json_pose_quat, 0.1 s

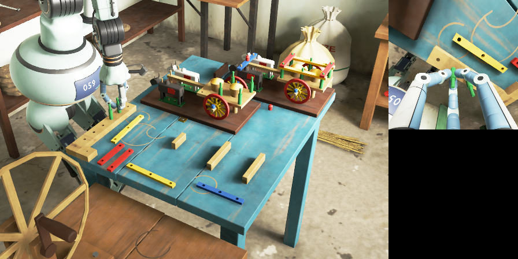R 272 -123 52, 1 -1 -100, 7 -100 1, 8, tips 0 -12 146, 10 6 147, -11 6 147. Base. Camera 1123 -1082 849, -41 70 -58, 86 51 -1
{"arm": {"position": [0.272, -0.123, 0.052], "rotation": [0.003, 0.999, 0.037, 0.003], "gripper": 0.008, "thumb": [0.000, -0.012, 0.146], "index": [0.010, 0.006, 0.147], "middle": [-0.011, 0.006, 0.147]}, "base": [0.000, 0.000, 0.000]}

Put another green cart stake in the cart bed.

{"arm": {"position": [0.272, -0.123, 0.057], "gripper": 0.000, "thumb": [0.000, -0.008, 0.144], "index": [0.005, 0.002, 0.144], "middle": [-0.005, 0.003, 0.144]}}
